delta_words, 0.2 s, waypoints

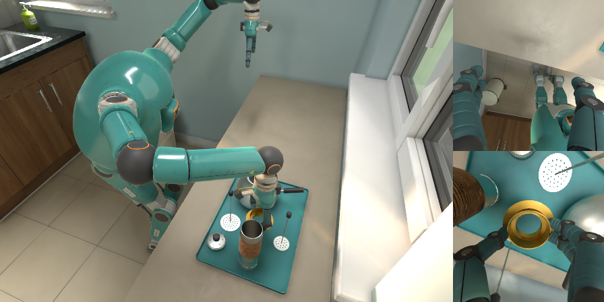R 103 686 469, 0 100 1, -19 -1 98, 53, tips 0 -36 145, 12 35 147, -12 34 147. L 97 458 1106, 0 100 0, -15 0 -99, 126, tips 0 75 145, 12 -74 147, -12 -74 147. Base. Camera 792, 0 67 74, 100 0 0

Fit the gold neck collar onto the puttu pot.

R right 13 up 76 away 64 tipaway 0 close 15t500512498i500491499m500491499 L right 0 tipaway 0 B500500501
